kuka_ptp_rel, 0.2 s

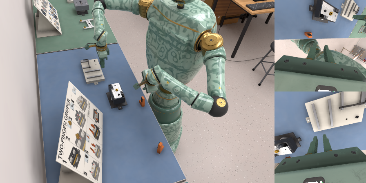R joints 80 65 -96 125 -133 93 54, 361 -274 111, 1 1 -100, -34 -94 -1, 18. L joints 64 49 -65 126 122 -89 -104, 328 92 201, -19 -54 -82, -28 -78 57, 25. Torso joints 396. Base. Camera 948 716 1040, -47 -52 -71, -78 62 7

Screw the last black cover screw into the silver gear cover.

R: PTP_REL {A1 -1.78, A2 8.55, A3 -0.23, A4 -1.14, A5 1.71, A6 -4.28, A7 -7.58}
